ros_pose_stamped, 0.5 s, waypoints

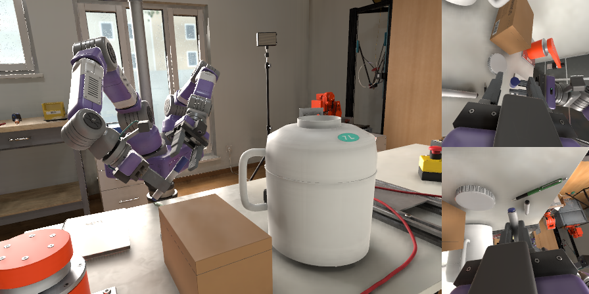R 334 -516 888, 49 50 -71, -71 70 0, 16. L 376 -469 944, 15 -85 -50, -50 -50 70, 52. Camera 711 -1112 1134, -33 92 -22, 94 33 -5
right_pose: {position: {x: 0.3336, y: -0.5163, z: 0.8881}, orientation: {x: -0.356, y: 0.854, z: 0.146, w: 0.351}}
right_gripper: {position: 0.0155}
left_pose: {position: {x: 0.3764, y: -0.4692, z: 0.9441}, orientation: {x: 0.845, y: -0.192, z: 0.193, w: 0.460}}
left_gripper: {position: 0.0522}

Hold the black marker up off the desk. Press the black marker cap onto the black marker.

right_pose: {position: {x: 0.3639, y: -0.5009, z: 0.8601}, orientation: {x: -0.372, y: 0.895, z: 0.097, w: 0.228}}
right_gripper: {position: 0.0067}
left_pose: {position: {x: 0.4504, y: -0.4164, z: 0.9603}, orientation: {x: 0.848, y: -0.265, z: 0.234, w: 0.395}}
